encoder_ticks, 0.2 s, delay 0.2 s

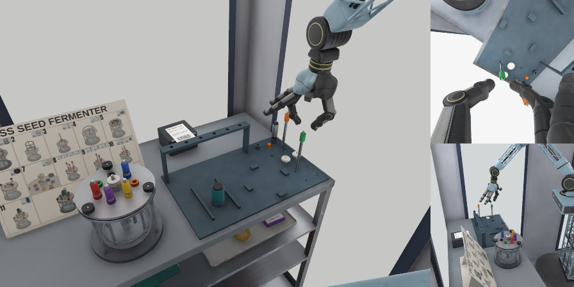R joints 32 40 30 104 -30 39 -36, 736 -118 213, 9 -1 -100, 63 77 5, 30, tips 0 -28 176, 30 122 160, 0 26 178, -30 125 157. Torso joints 647. Camera 2 285 690, 81 -12 -58, -16 -99 -1
2416,2503,2388,3228,1706,2486,1633,30,0,-28,176,30,122,160,0,26,178,-30,125,157,647

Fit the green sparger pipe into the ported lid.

2408,2512,2378,3228,1697,2473,1640,30,0,-28,176,30,125,156,0,26,178,-30,125,157,647
